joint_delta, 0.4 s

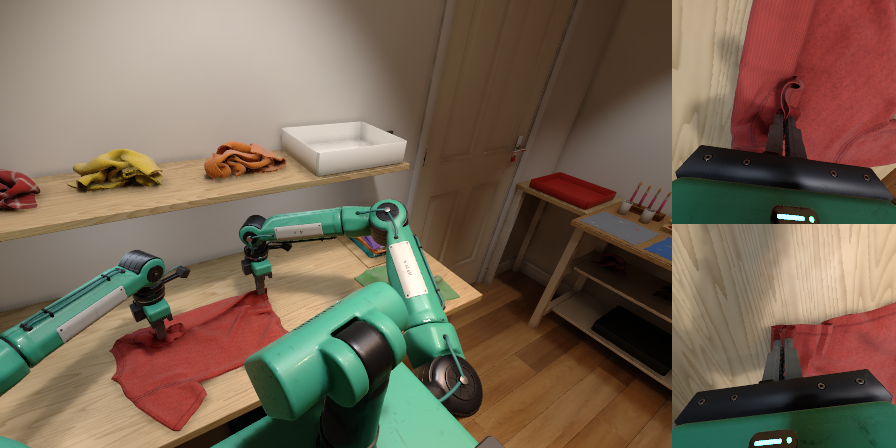R joints 115 23 -117 83 -63 79 -35, 647 -115 42, -5 -1 -100, -100 6 5, 3. L joints 102 37 -95 95 99 -91 -22, 614 171 48, 1 0 -100, -98 -18 -1, 5. Torso joints 396. Base. Camera -118 170 757, 70 -51 -51, -56 -83 7

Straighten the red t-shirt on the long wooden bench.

R510493497493444459493502 L524529480614381554596502 B500500500
